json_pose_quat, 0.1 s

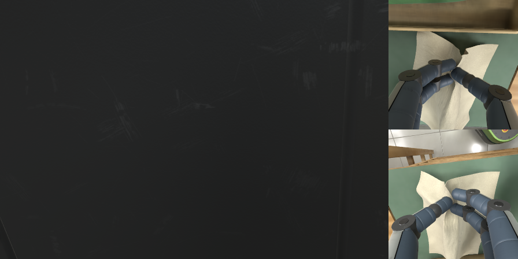R 549 17 100, -1 0 -100, -75 66 0, 0, tips 0 -10 143, 12 7 145, -12 2 145. L 717 185 96, 0 1 -100, 74 -67 0, 0, tips 0 6 142, 12 -5 145, -12 -6 144. Base. Camera -263 -30 635, 93 11 -35, 7 -99 -12
{"right": {"position": [0.549, 0.017, 0.100], "rotation": [0.003, 0.411, -0.911, 0.000], "gripper": 0.000, "thumb": [0.000, -0.010, 0.143], "index": [0.012, 0.007, 0.145], "middle": [-0.012, 0.002, 0.145]}, "left": {"position": [0.717, 0.185, 0.096], "rotation": [0.002, -0.913, -0.408, -0.002], "gripper": 0.000, "thumb": [0.000, 0.006, 0.142], "index": [0.012, -0.005, 0.145], "middle": [-0.012, -0.006, 0.144]}, "base": [0.000, 0.000, 0.000]}

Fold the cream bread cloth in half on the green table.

{"right": {"position": [0.552, 0.012, 0.122], "rotation": [0.004, 0.411, -0.912, 0.001], "gripper": 0.001, "thumb": [0.000, -0.007, 0.142], "index": [0.012, 0.007, 0.144], "middle": [-0.012, -0.002, 0.144]}, "left": {"position": [0.718, 0.182, 0.117], "rotation": [0.003, -0.913, -0.407, -0.001], "thumb": [0.000, -0.003, 0.138], "index": [0.012, 0.005, 0.141], "middle": [-0.012, 0.000, 0.142]}}
